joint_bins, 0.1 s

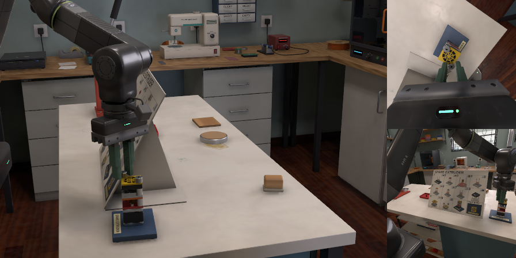R joints 36 49 66 0 65 -163, 503 -407 126, 0 0 -100, -80 -60 0, 21. Torso joints 444. Base. Camera 504 -1413 519, 14 95 -29, 99 -15 -2

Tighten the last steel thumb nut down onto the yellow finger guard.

128 128 128 128 128 127 30 128 128 128 128
